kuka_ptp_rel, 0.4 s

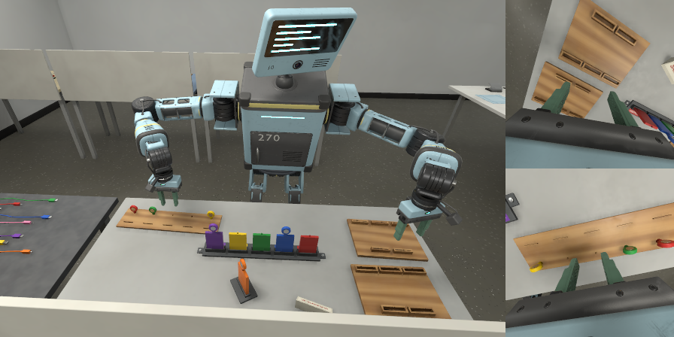R joints 99 87 -93 121 82 -78 35, 358 -435 105, 0 0 -100, -1 -100 0, 42. L joints 99 55 -70 85 82 -99 45, 542 394 195, 0 0 -100, 29 -96 0, 70. Torso joints 454. Base. Camera 1160 -49 816, -83 -6 -55, -7 100 1

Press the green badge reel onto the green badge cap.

R: PTP_REL {A1 -3.35, A2 6.90, A3 -0.30, A4 -6.22, A5 1.49, A6 4.79, A7 -12.84}
